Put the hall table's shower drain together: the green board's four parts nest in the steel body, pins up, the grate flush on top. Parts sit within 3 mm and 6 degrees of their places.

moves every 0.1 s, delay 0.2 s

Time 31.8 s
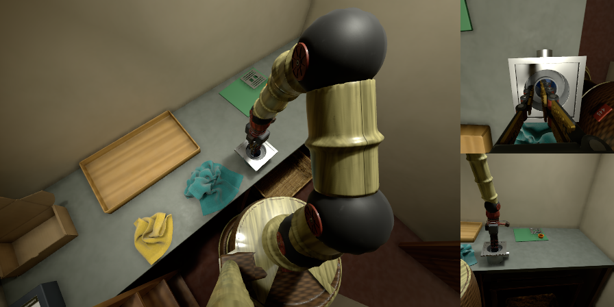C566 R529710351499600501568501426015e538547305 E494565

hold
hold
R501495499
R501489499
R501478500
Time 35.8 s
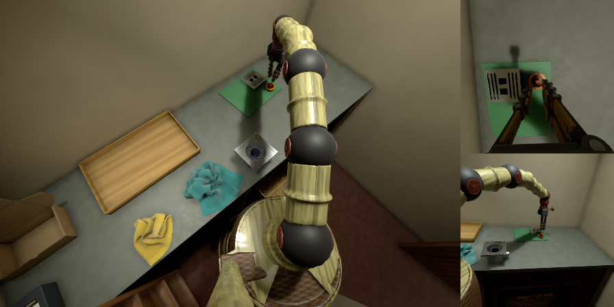C566 R560705457502600502571500429023e553603355 E494565

R499501497501500500500
hold
hold
hold
hold
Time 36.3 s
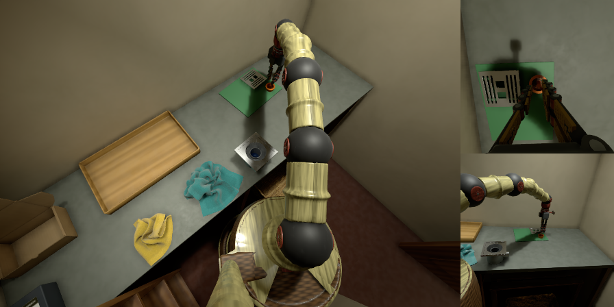C566 R561711459499600500570501429023e555610358 E494565

R499497497
R498497496
hold
hold
hold
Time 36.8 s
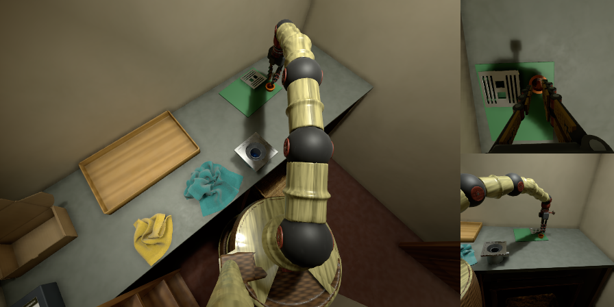C566 R560711458499600500570501429023e554609357 E494565

R501505497
R501511495
R501515495
R500512497
R500509498
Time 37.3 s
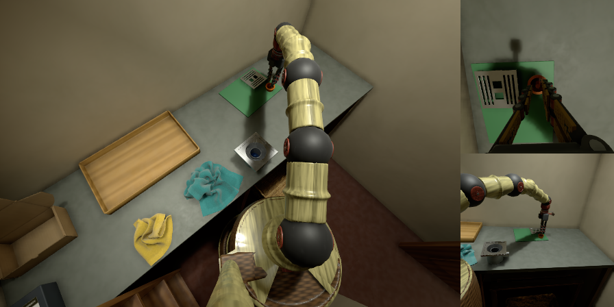C566 R560714457499600500570500429023e554610357 E494565

R500507498
R500503498
hold
hold
hold
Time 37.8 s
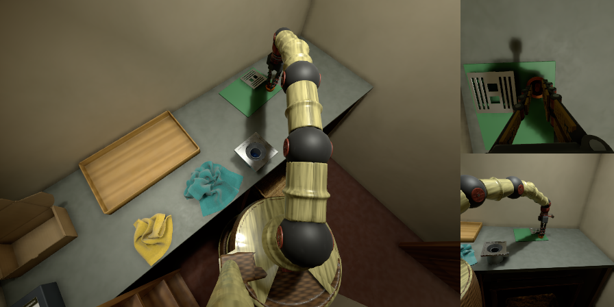C566 R561719457499600500570500429023e554613358 E494565

R499498498500500500484
hold
hold
hold
hold
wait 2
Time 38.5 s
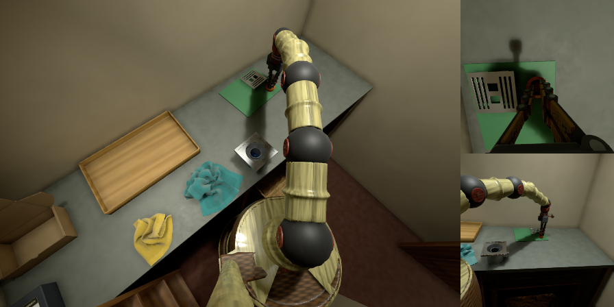C566 R560719457499600500570500429010e554613358 E494565

R500498498500500500497
R500494498
R500486498
R500477498
R500472498
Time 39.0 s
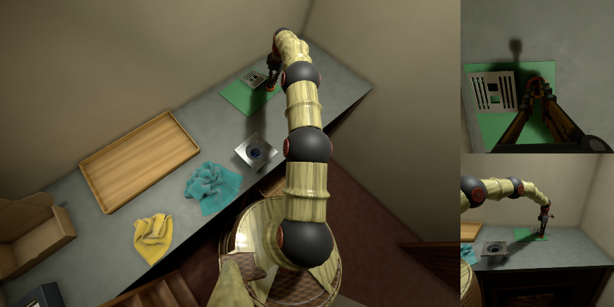C566 R560719457499600500570500429009e554613358 E494565

R500477498
R500487498
Re499517501
Re499518501
hold
